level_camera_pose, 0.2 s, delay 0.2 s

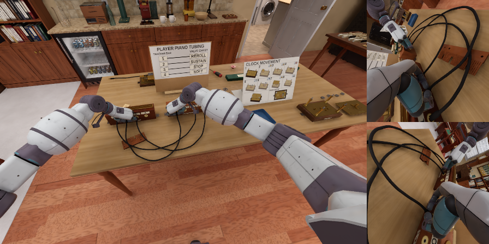R -46 658 629, 8 90 44, -98 14 -13, 0, tips 26 44 134, 28 70 135, 9 55 78. L -357 659 567, -22 90 37, -96 -14 -23, 0, tips 26 -43 134, 27 -70 135, 9 -56 79. Base. Head -8 50. Camera 1502, 0 76 64, 100 0 0
R488664407508590544402514487000t500500500i500500500m500500500 L411665392478590537404486477000t500500500i500500500m500500500 B500500500 E500500

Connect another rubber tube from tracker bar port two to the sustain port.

R488665409502591542401508487000t501520489i503481487 L410665393484591538403493476000t502479489i505520487m500500501
